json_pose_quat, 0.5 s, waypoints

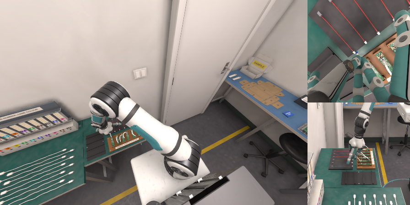R 514 341 876, 19 -1 -98, -98 8 -19, 0, tips 0 -4 149, 98 -32 140, 6 4 151, -5 5 151, -98 -32 141. Base. Camera 11 159 1731, 58 -26 -77, -40 -92 0
{"arm": {"position": [0.514, 0.341, 0.876], "rotation": [0.065, -0.673, 0.733, -0.070], "gripper": 0.000, "thumb": [0.000, -0.004, 0.149], "index": [0.098, -0.032, 0.140], "middle": [0.006, 0.004, 0.151], "ring": [-0.005, 0.005, 0.151], "little": [-0.098, -0.032, 0.141]}, "base": [0.000, 0.000, 0.000]}

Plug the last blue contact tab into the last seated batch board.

{"arm": {"position": [0.499, 0.336, 0.880], "rotation": [-0.042, -0.702, 0.706, 0.083], "thumb": [0.000, 0.004, 0.144], "middle": [-0.001, -0.002, 0.147], "ring": [0.001, -0.002, 0.147]}, "base": [0.000, -0.001, 0.000]}
